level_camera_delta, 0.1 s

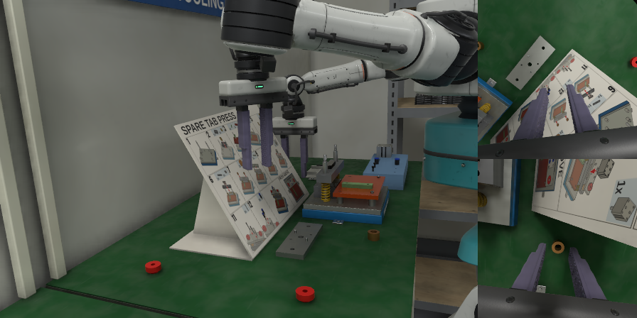R 150 321 1209, 1 100 0, -91 1 41, 40. L 25 192 828, 0 100 0, -90 0 -44, 33. Base. Camera 370, -1 22 98, 100 6 0

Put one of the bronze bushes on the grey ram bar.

R499503500500500500500 B500500500
